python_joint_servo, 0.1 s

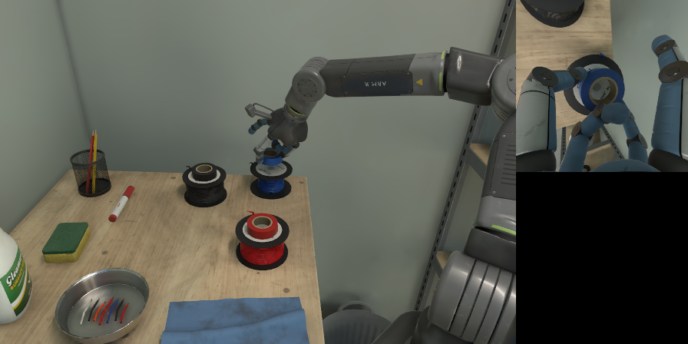R joints -101 -38 -92 103 129 -52 -66, 569 -106 103, 48 -1 -88, -3 -100 0, 56, tips 0 -36 147, 86 0 147, 1 35 148, 21 0 95. Camera -56 508 561, 64 -58 -50, -67 -74 1
arm.servo_j([-1.764, -0.670, -1.605, 1.800, 2.255, -0.903, -1.144])
arm.gripper.move(0.056)
arm.move_thumb(0.000, -0.036, 0.147)
arm.move_index(0.086, 0.000, 0.147)
arm.move_middle(0.001, 0.035, 0.148)
arm.move_ring(0.021, 0.000, 0.095)

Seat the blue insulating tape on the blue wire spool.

arm.servo_j([-1.766, -0.671, -1.612, 1.796, 2.251, -0.907, -1.142])
arm.gripper.move(0.041)
arm.move_thumb(0.000, -0.026, 0.144)
arm.move_middle(0.000, 0.019, 0.143)
